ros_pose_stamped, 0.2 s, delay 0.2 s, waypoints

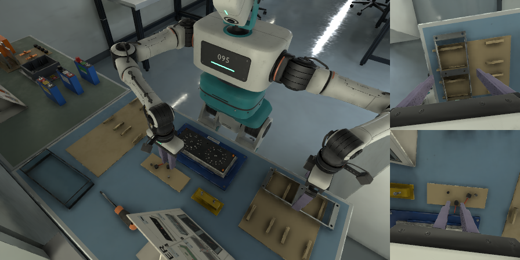R 467 -5 41, 0 0 -100, -2 -100 0, 29. L 280 438 68, 0 0 -100, 100 3 0, 128. Base. Camera 755 340 748, -52 -40 -76, -61 79 1
right_pose: {position: {x: 0.4668, y: -0.0055, z: 0.0408}, orientation: {x: 1.000, y: -0.012, z: 0.000, w: 0.002}}
right_gripper: {position: 0.0286}
left_pose: {position: {x: 0.2800, y: 0.4377, z: 0.0679}, orientation: {x: 0.695, y: 0.719, z: 0.000, w: 0.000}}
left_gripper: {position: 0.1276}
base: {forward: 0.0000, left: 0.0000, turn_left: 0.000}

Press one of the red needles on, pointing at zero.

right_pose: {position: {x: 0.4693, y: -0.0101, z: 0.0215}, orientation: {x: 1.000, y: -0.024, z: -0.001, w: -0.002}}
left_pose: {position: {x: 0.2801, y: 0.4381, z: 0.0676}, orientation: {x: 0.695, y: 0.719, z: 0.001, w: 0.002}}
base: {forward: -0.0005, left: 0.0000, turn_left: 0.000}
